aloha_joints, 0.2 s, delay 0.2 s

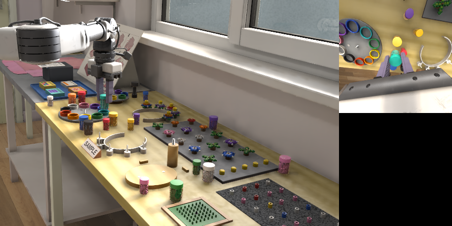R joints 73 93 -90 101 93 -90 28, 714 -198 100, 0 -1 -100, 0 -100 1, 29. Torso joints 573. Base. Camera -212 -1168 488, 76 57 -31, 62 -79 5
[1.270, 1.631, -1.569, 1.757, 1.620, -1.571, 0.487, 0.27, 0.573, 0.000, 0.000, 0.000]

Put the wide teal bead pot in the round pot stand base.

[1.042, 1.617, -1.574, 1.614, 1.608, -1.563, 0.572, 0.22, 0.575, 0.000, 0.000, 0.000]
